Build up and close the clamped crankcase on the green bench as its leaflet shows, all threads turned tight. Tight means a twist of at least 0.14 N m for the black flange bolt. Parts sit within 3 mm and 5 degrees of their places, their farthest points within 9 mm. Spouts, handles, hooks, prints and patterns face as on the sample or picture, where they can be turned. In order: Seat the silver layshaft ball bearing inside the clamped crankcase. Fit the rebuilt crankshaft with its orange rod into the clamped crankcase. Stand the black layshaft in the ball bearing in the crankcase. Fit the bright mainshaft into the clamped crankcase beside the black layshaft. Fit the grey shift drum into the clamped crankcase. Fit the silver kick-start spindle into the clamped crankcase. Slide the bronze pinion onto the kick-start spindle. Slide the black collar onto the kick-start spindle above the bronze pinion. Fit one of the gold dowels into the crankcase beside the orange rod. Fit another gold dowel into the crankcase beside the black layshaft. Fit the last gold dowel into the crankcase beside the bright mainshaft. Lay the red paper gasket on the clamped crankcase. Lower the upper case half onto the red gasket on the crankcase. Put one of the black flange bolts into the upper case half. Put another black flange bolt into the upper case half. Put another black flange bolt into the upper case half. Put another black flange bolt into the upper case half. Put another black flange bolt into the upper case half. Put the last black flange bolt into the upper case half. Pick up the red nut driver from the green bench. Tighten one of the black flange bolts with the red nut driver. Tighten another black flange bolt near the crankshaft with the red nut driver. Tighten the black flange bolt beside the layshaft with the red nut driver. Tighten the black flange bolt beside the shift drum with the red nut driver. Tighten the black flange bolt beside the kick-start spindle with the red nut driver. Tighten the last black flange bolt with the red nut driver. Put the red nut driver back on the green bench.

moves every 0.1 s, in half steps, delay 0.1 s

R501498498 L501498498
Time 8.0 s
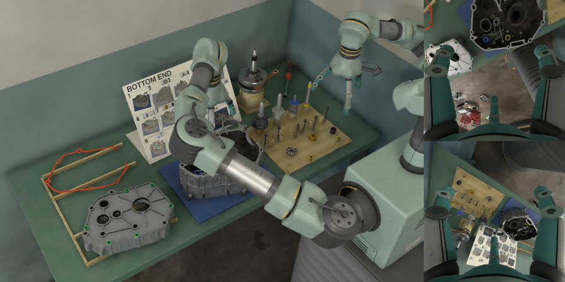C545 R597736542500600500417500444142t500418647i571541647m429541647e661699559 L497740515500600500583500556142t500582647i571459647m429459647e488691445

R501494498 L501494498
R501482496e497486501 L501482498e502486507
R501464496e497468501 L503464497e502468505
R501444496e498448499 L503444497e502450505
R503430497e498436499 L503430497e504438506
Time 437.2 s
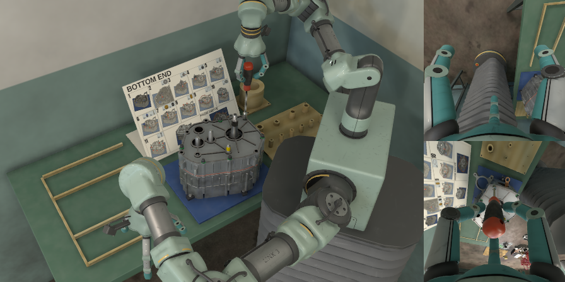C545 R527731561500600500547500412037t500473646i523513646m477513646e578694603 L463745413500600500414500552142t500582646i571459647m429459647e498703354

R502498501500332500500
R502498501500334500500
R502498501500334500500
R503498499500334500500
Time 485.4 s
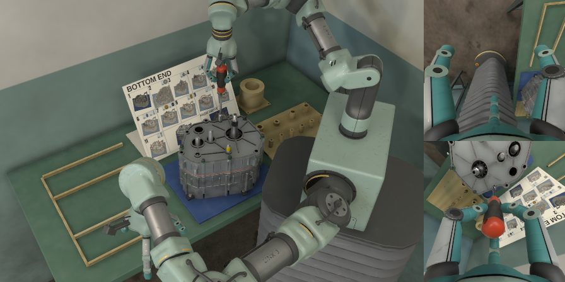C545 R505731558500600500426500567028t500478646i519510646m481511646e567679592 L463745413500600500414500552142t500582646i571459647m429459647e498703354

R502496501499654502500
R503496499499654502500
R504496499500656500500
R504496499500656500500
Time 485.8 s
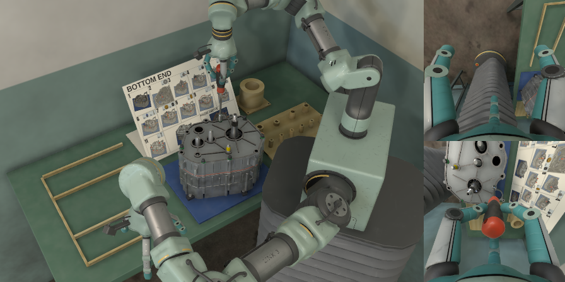C545 R505731558500600500498500600028t500478646i519510646m481511646e566681593 L463745413500600500414500552142t500582646i571459647m429459647e498703354

R504498499500656500500
R502496501500656500500
R502496501500656500500
R502496501500656500500
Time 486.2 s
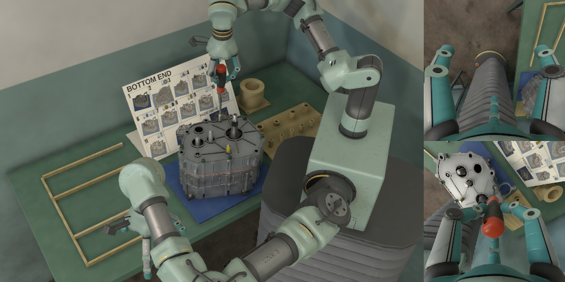C545 R505731558500600500580500560028t500478646i519510646m481511646e565683594 L463745413500600500414500552142t500582646i571459647m429459647e498703354

R503498499500656500500
R503496499500654500500
R504498499500654500500
R504496499500654500500
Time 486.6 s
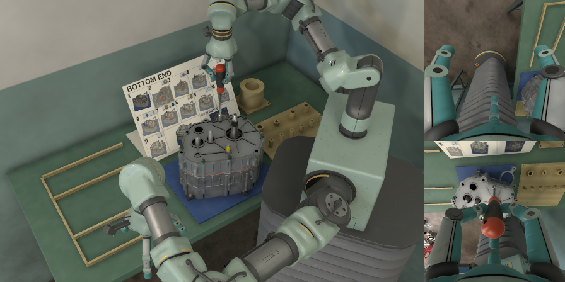C545 R505731558500600500600500492028t500478646i519510646m481511646e564685594 L463745413500600500414500552142t500582646i571459647m429459647e498703354

R504496499500656500500
R502496501499656502500
R502496501500648500500
R502498501500610500500t500508497i488494494m511493495
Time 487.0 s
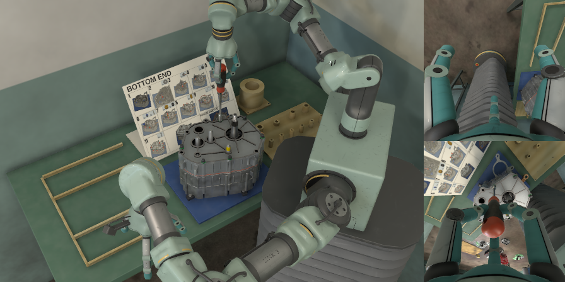C545 R505730558500600500553500415021t500481645i515508645m484510645e563689595 L463745413500600500414500552142t500582646i571459647m429459647e498703354

Ri490495495
R502500501500528500500m511492495
hold
Ri491496496m512492494
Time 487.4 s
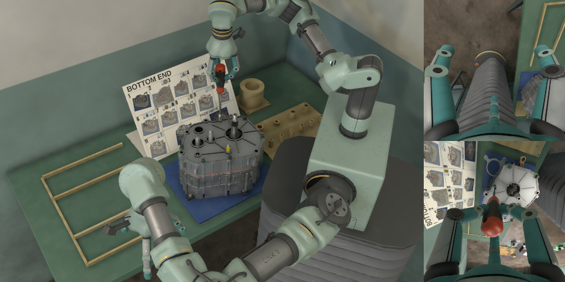C545 R505730558500600500527500404021t500480645i515508645m484510645e562690595 L463745413500600500414500552142t500582646i571459647m429459647e498703354

hold
Ri491495495m512493494
R504500501500502500500
R504500501500522500500t500509496i489494495m513492494
R504500501500544500500
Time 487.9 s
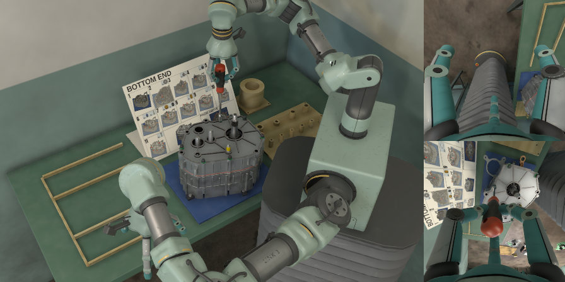C545 R505730558500600500527500404021t500480646i515508645m484510645e562690596 L463745413500600500414500552142t500582646i571459647m429459647e498703354

R502500501500560500500
R502500501500570500500
R502500501500572500500
R504500501500574500500i488496494m512490493
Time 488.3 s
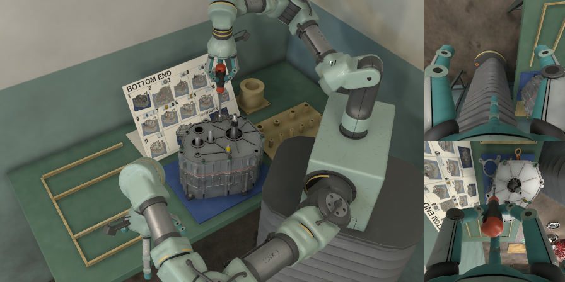C545 R505730558500600500501500400020t500481645i515507645m485511646e562691596 L463745413500600500414500552142t500582646i571459647m429459647e498703354

R504500501500574500500
R502500501500576500500i486498493m509487493
R502500501500576500500
R502500501500576500500
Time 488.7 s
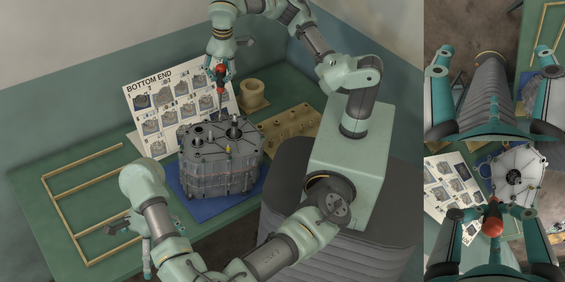C545 R505730558500600500463500407021t500480645i515506645m485512646e561692596 L463745413500600500414500552142t500582646i571459647m429459647e498703354

R504498501500574500500
R504498501500574500500i487498494m511486492
R502498501500574500500
R502498501500572500500i485499494m510484493
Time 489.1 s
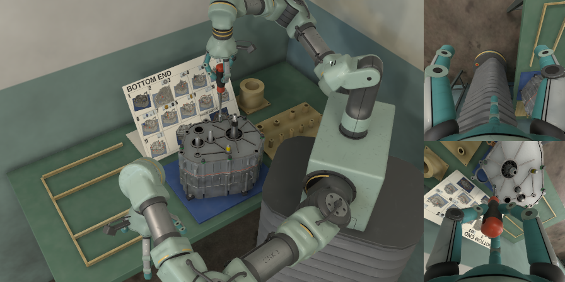C545 R506730558500600500426500433023t500479646i516506645m485513646e560695596 L463745413500600500414500552142t500582646i571459647m429459647e498703354

R502498501500560500500
R504500501500546500500t500510496i488496495m512489493
R504504501500534500500
R504504501498528499500t500511496
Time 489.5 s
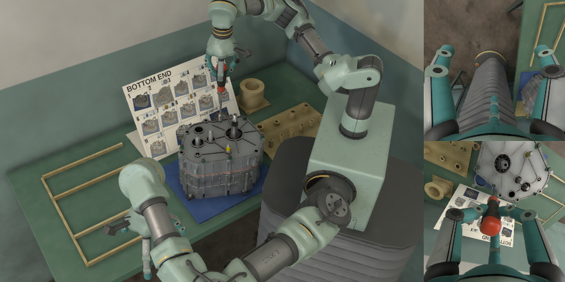C545 R505729558500600500409500459020t500479646i511508644m485512646e559695596 L463745412500600500414500552142t500582646i571459647m429459647e498703354

R504504501498526499500i491495495m511488493
R502504501498528499500
R502504501500540500500i489495495m509486494
R501504503500550500500t500512495i488496494m507485494
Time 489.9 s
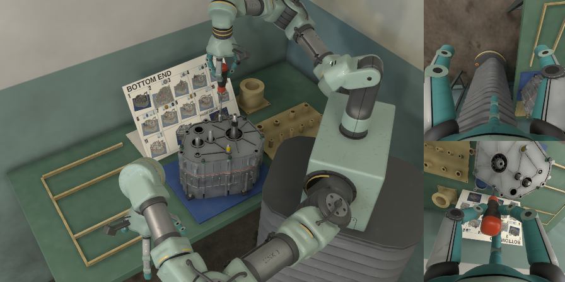C545 R506729558500600500404500471022t500479646i514507644m487514645e559696596 L463745413500600500414500552142t500582646i571459647m429459647e498703354

R503504503500544500500i486496494m506483495
R504498501500500500500i486498494m504482495
hold
Ri485498493m504480494
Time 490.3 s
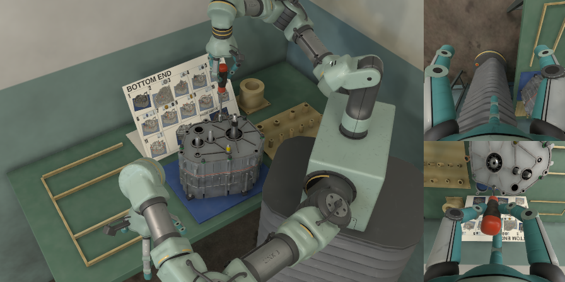C545 R505729558500600500401500490024t500477647i516507645m488516646e558697596 L463746412500600500414500552142t500582646i571459647m429459647e498703354

hold
Ri485497493m504479493
Rt501514494i487496494m506482493
Rt500507498i493499498m504494498
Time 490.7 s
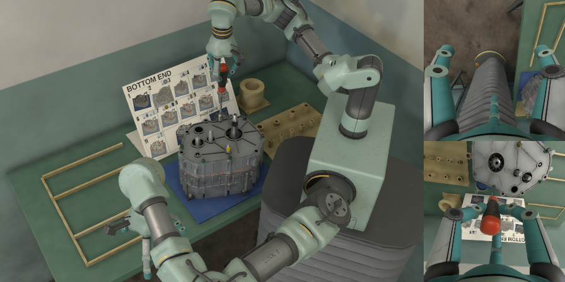C545 R505729558500600500402500482025t500476647i515508645m486515646e559696596 L463745413500600500414500552142t500582646i571459647m429459647e498703354

Rt500499500i501500500m501500500
Rt500498500i501501500m499501500
Rt500497500i502501500m497500500
R502500501t500497500i503502500m496501500
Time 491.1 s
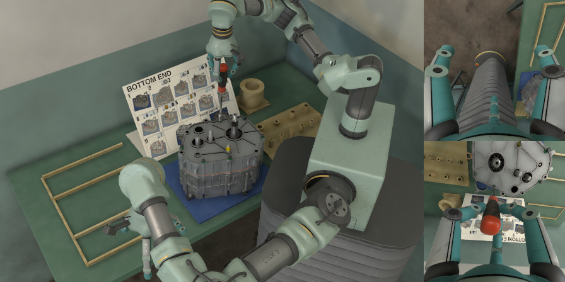C545 R506729558500600500402500482029t500474647i517508645m486517646e559696596 L463745413500600500414500552142t500582646i571459647m429459647e498703354

Rm496501500
Ri503502500m496501500
Rt500501499i503503500m495499500
R502498501500484500500i503503501m495497500
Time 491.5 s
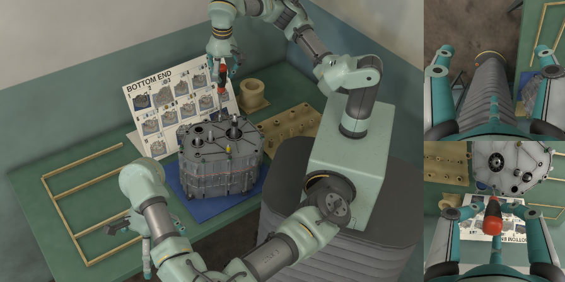C545 R505730558500600500402500482036t500472647i520511645m481518646e559696596 L463745413500600500414500552142t500582646i571459647m429459647e498703354

R502502501500460500500i503502501
R504504501500438500500m498498500
R504506501500424500500i501501501m499498500
R504504501500434500500t500504500i497499500m503497500
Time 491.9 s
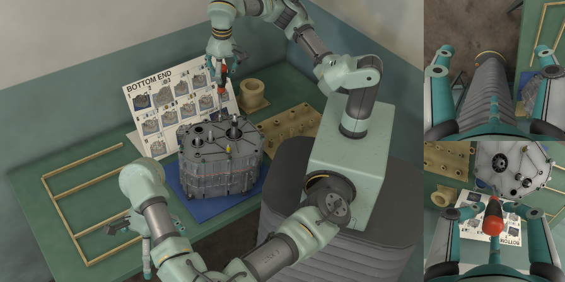C545 R505730558500600500407500462037t500473646i523513646m478515646e559696596 L463745413500600500414500552142t500582646i571459647m429459647e498703354

R502502501500456500500i496498500
Rt500504500i496498500m503498500
Rt500504500i501500500m499500500
Rt500501500i499500500m501499500
